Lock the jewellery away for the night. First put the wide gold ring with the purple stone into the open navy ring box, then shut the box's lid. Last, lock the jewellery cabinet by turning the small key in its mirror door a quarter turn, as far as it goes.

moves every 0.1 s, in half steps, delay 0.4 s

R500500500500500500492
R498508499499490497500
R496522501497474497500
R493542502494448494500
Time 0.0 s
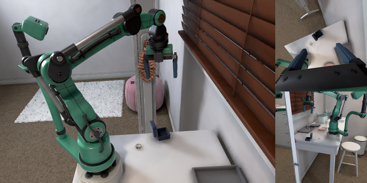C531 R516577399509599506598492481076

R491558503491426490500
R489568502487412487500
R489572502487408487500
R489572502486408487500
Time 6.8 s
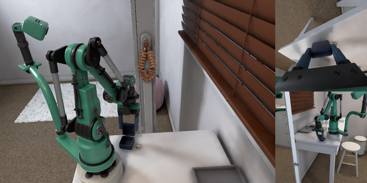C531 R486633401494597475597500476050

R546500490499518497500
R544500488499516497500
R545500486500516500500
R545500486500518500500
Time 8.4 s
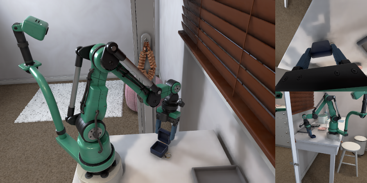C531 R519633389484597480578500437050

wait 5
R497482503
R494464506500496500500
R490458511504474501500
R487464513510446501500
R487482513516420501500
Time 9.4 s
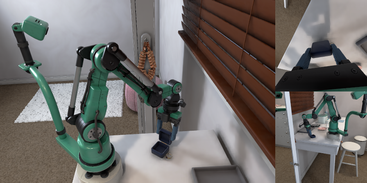C531 R519633389484597480578500438050

R487496513517400499500
R489502513516392497500
R489502513512392496500
R489502513508392496500
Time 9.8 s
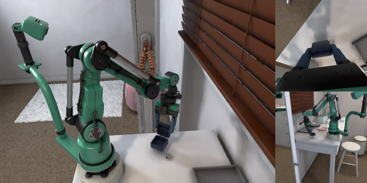C531 R516625392489598481591503460050

R489502513506392494500
R487500513503390492500
R487498513499392489500
R487496513496392488500
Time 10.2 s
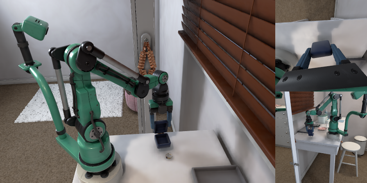C531 R514625394503599488594501534050

R487496513494392485500
R490504509494404485500
R491514508494420487500
R494524504496454492500
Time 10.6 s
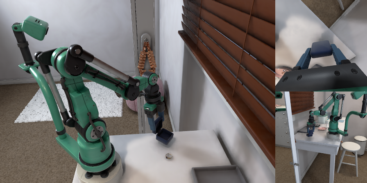C531 R512625397516599497542496590050

R497530501497482497500
R500532500
R500528500
R500516500
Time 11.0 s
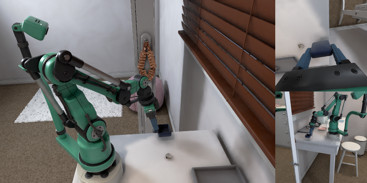C531 R510627399525597505481499598050

R500506500500500500516
hold
hold
hold
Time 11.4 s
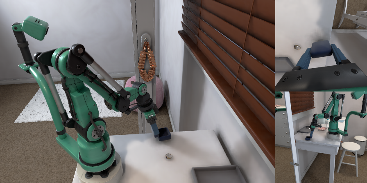C531 R509633399525597505477500597050

hold
hold
hold
hold
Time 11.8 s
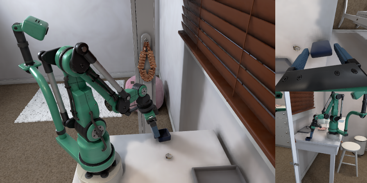C531 R509633399525597506477500597066

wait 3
R500484500
R500468500
R500454500502502501500
R503452499502510501480
R508462490507538504500
R513476479512566508500
R517490474517586512500
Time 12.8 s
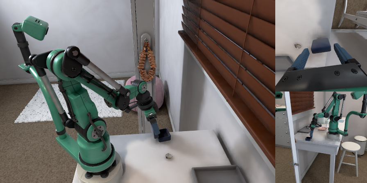C531 R510627399525597506478500597066

R517498474517592512500
R518504472515594511500
R516506472514596509500
R514508471514596509500
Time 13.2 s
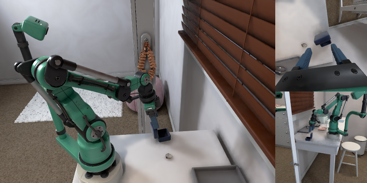C531 R512621396522598504519492598046

R514510471513596511500
R514514471511596510500
R513514473509594510500
R512516470510596508500
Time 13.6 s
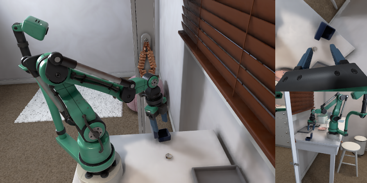C531 R515622390516599502576487564046

R512520470509596510500
R510522470509596510500
R510522470508594509500
R506520475506580508500
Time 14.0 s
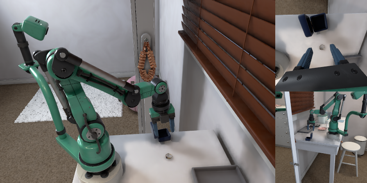C531 R518625384510600501600490500046

R506516483504558506500
R503510491501532503500
R501504496500512500500
R500500500500502500500
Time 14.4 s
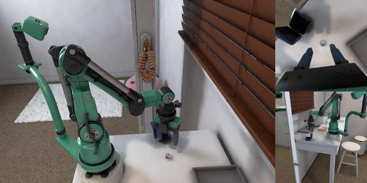C531 R520630378504600503580498439046

R500500500
hold
hold
hold
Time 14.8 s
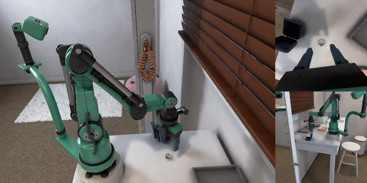C531 R520631377503600503570500428046

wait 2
R500514500500502500486
R500530500500504500500
R502542501500506500500
R502548501500506500500
R502544501
R500536500
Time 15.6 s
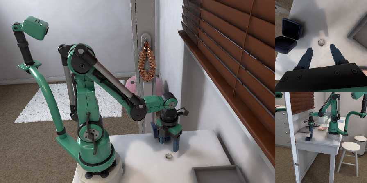C531 R520634377503600503569500427040

R500524500
R500514500
hold
hold
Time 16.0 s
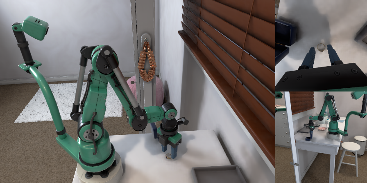C531 R521643377503600503567500426032

R500502500
hold
hold
hold
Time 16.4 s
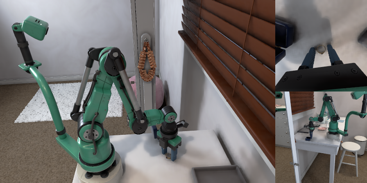C531 R521645377503600503567500426032

hold
R500500500500500500488
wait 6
R500500500500500500494
hold
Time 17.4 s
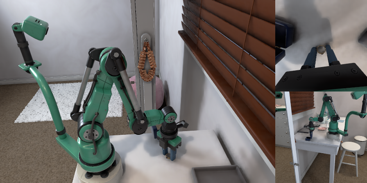C531 R521645377503600503567500426023

hold
R500486500
R502470501
R506456508
R508452520500498500500
R512460546499492502500
R512470572497488503500
R498478588497486503500
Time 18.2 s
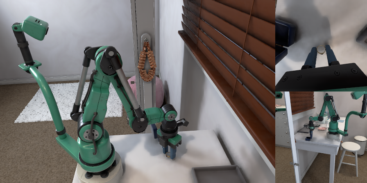C531 R521641377503600503567500426023

R483482587497484503500
R478488571499486502500
R482492547499492502500
R489496526
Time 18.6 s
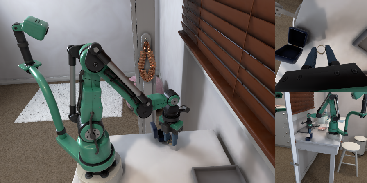C531 R523633388501600501571500430023

hold
hold
hold
hold
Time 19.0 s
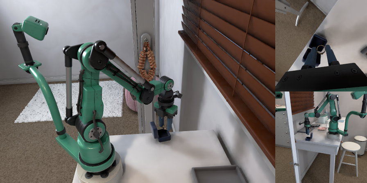C531 R519631401500600500577500436023

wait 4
R498512499
R496526499
R496534499
R496532499
R498526499
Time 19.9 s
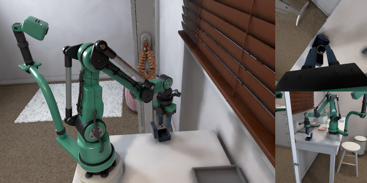C531 R519631401500600500577500436023

R498520499500500500514
R500510500500500500505
hold
R500500500
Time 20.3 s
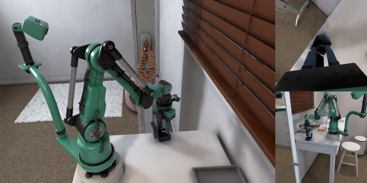C531 R518637401500600500577500436023

hold
hold
hold
hold
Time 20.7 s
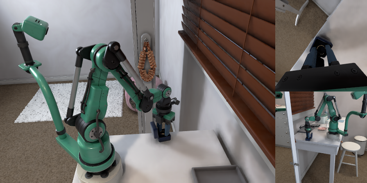C531 R518639401500600500577500436036

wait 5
R502480501
R504456501
R506436502
R502430501501496498472
R478448497504480493500
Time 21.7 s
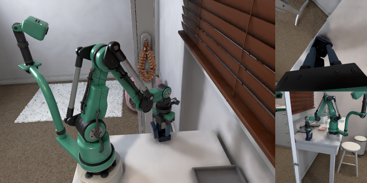C531 R518638401500600500577500436028

R449470493506464487500
R434490488508456484500
R437498487505458485500
R446508486504462487500
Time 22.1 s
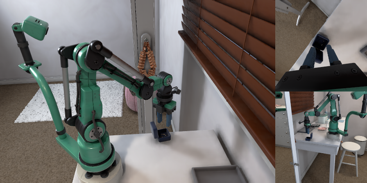C531 R517625401502600501580499440028

R456516485504468489500
R480530491504480493500
R500536500
R520522505
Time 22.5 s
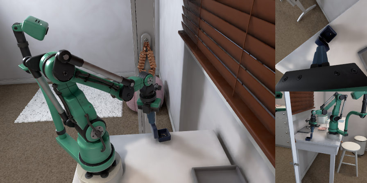C531 R505624398512599507594491466000

R533502507
R541494510
R541494510
R539502509
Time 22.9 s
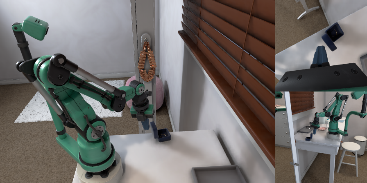C531 R503630398514598510596489474000

R539510509
R539518509
R535522508
R530522506
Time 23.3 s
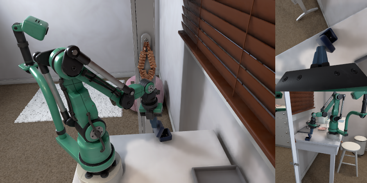C531 R512629400514599510596489474000

R523518506
R514512503
hold
R500500500
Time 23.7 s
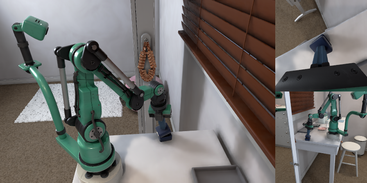C531 R519634401514598510596489474000

hold
R500498500
R498480499
R495462503500498500538
R477454524500486500500
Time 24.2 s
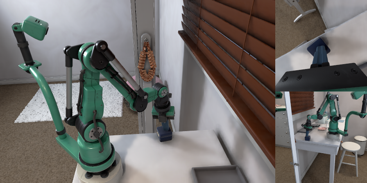C531 R521635402514598510596489474000

R454456550500472500500
R426472574501454498500
R407490589501442498500
R392500594499436496500
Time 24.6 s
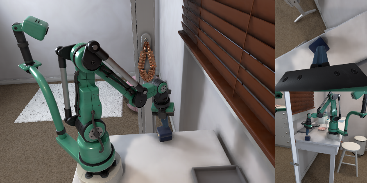C531 R519629403514598511597489477000

R385502592502434494500
R388506593506432487500
R398510601514432477500
R425512616524438466500
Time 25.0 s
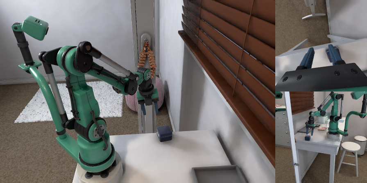C531 R501625420511598515598487514038

R453514632534446456500
R482512633541456453500
R496512632546462452500
R505510618545468454500
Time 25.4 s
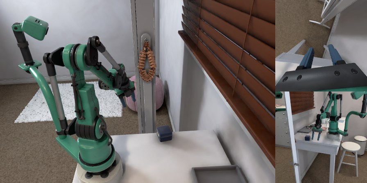C531 R481627441517594529578469555038

R506510608545470454500
R502510594543468453500
R495512578543468455500
R490514554534472461500
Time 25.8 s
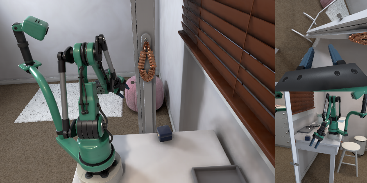C531 R479629468533572561545431557038

R488514536525476468500
R490510518515486482500
hold
R500500500
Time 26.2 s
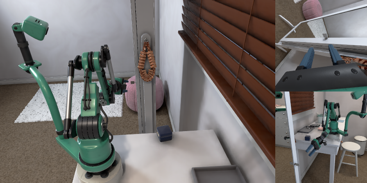C531 R479631484535540585509409540038

hold
hold
hold
hold
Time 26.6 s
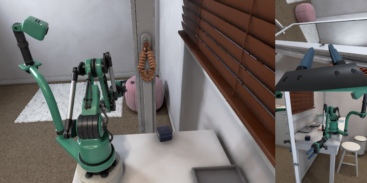C531 R477632486532532589499406534038

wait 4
R509506518504500499500
R519512538511500499500
R528516554515500501500
R532518561516498501494
R529518558516498501500
R523516550515500501500
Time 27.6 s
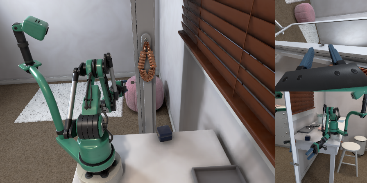C531 R479633490533529590499405531038

R516510539513500500504
R511506531511500499500
R505504516
hold
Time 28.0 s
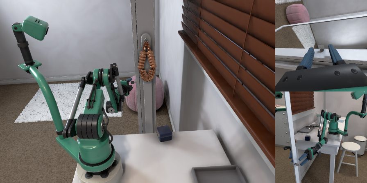C531 R485637501532519593500402520032

hold
hold
hold
hold
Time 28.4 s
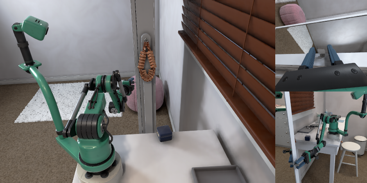C531 R486638506532515594499401516032

hold
hold
hold
hold
hold
R500498500
R498498499502500501483
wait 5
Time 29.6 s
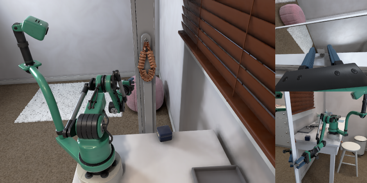C531 R486638505532514594500401515032

R501500498498500499495
R503500499489500501500
R503500499477500499500
R503502499463502498500
R503502499450502498500
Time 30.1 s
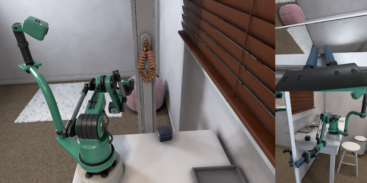C531 R486638505532514594500401515018

R503504499439500498500
R503504499435500499500
R503504499437500498500
R503502499442500497500
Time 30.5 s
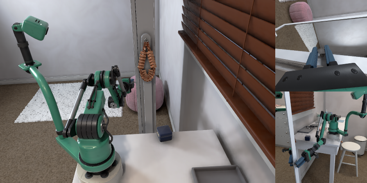C531 R486638505532536587499408538018

R503502499446500499500
R502500501454500497500
R502500501463500498500
R502500501473500499515
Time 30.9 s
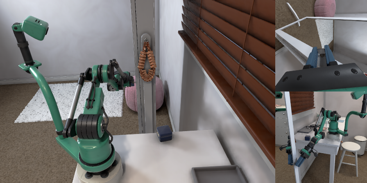C531 R486639505532570564498433574018

R502498501485500499509
R502498501
hold
hold
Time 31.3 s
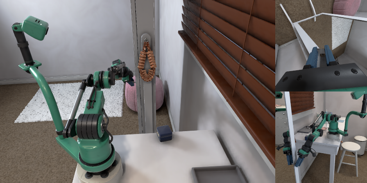C531 R486639504533585541498457590018

R499500502511500499500
R499500504521500501500
R499500502532500500500
R501500503538500500500
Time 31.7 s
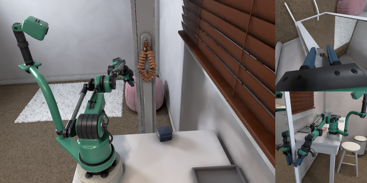C531 R486639504533585540498458591027

R500498500546500501500
R499496502554500503500
R501496503561500502500
R501496503565500501500
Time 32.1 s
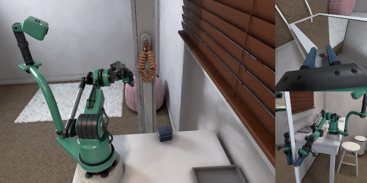C531 R486639505533576557498441581027

R501496503563500502500
R499496502558500503500
R500498500546500501500
R498498499532500500473
